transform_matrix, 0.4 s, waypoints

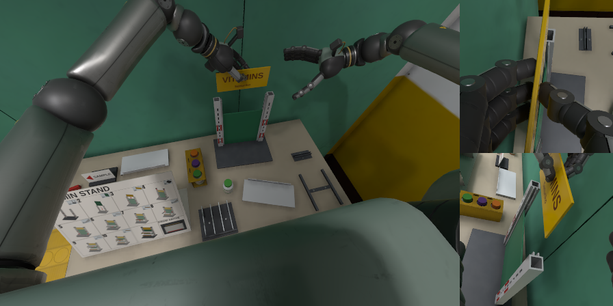R 603 -351 430, 24 89 -38, 89 -4 46, 126, tips 0 -76 145, 23 75 146, 0 74 146, -23 75 146. L 657 -191 418, 10 -69 -72, -99 -2 -12, 0, tips 0 8 144, 23 -7 146, 0 -7 146, -23 -6 145. Base. Camera 124 -21 785, 52 -12 -84, -23 -97 0
right matrix: -0.391 0.889 0.237 0.603 0.448 -0.041 0.893 -0.351 0.804 0.455 -0.382 0.430; gripper: 0.126; thumb: 0.000 -0.076 0.145; index: 0.023 0.075 0.146; middle: 0.000 0.074 0.146; ring: -0.023 0.075 0.146
left matrix: -0.067 -0.993 0.097 0.657 -0.722 -0.019 -0.692 -0.191 0.689 -0.117 -0.716 0.418; gripper: 0.000; thumb: 0.000 0.008 0.144; index: 0.023 -0.007 0.146; middle: 0.000 -0.007 0.146; ring: -0.023 -0.006 0.145
base: 0.000 0.000 0.000

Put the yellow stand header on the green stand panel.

right matrix: -0.409 0.884 0.225 0.600 0.413 -0.040 0.910 -0.356 0.814 0.465 -0.348 0.437; index: 0.023 0.074 0.146; ring: -0.023 0.074 0.146
left matrix: -0.033 -0.995 0.091 0.658 -0.733 -0.038 -0.679 -0.196 0.680 -0.089 -0.728 0.408; thumb: 0.000 -0.023 0.124; index: 0.023 0.013 0.135; middle: 0.000 0.014 0.135; ring: -0.023 0.014 0.134
